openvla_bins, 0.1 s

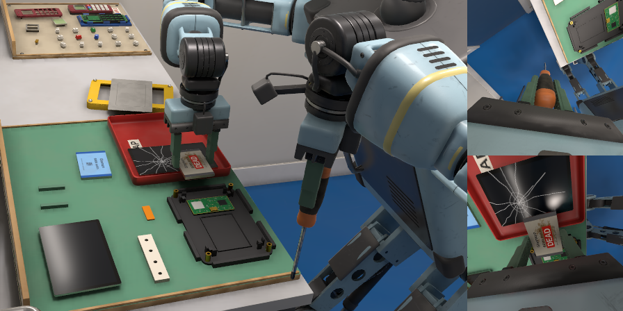R -78 6 1214, -11 85 52, 93 -10 36, 57. L 103 46 842, -12 84 52, 33 -46 82, 29. Base. Camera 708, 13 -85 -52

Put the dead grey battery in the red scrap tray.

119 118 144 128 128 128 119 128 128 128 128 128 128 0 128 128 128
